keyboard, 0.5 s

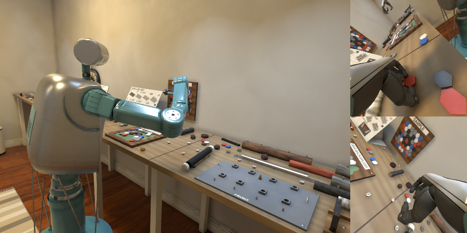R 64 257 1126, 2 100 4, 40 -4 91, 23, tips 17 21 106, 16 73 107, 6 44 74. L -599 447 1567, 4 100 -1, -94 4 34, 21, tips 17 -22 106, 17 -72 108, 6 -44 74. Base. Camera 446, 1 22 97, 100 -5 0

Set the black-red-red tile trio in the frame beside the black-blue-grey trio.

L> f2 x8 thumb 0 -3 -1 index 1 6 -2 middle 0 0 -2
